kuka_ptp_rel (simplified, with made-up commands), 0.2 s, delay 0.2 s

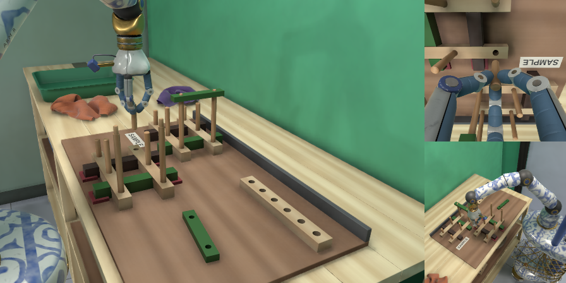R joints -33 38 16 75 -10 69 -11, 462 368 155, 0 0 -100, 50 87 -1, 6, tips 0 -11 145, 10 6 146, -9 5 146. Torso joints 488. Base. Camera 195 -541 472, 44 81 -40, 88 -47 2

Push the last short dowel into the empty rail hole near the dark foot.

PTP_REL {A1 -0.10, A2 1.03, A3 -0.22, A4 0.84, A5 -0.27, A6 -1.86, A7 0.20}
GRIP(24.4)
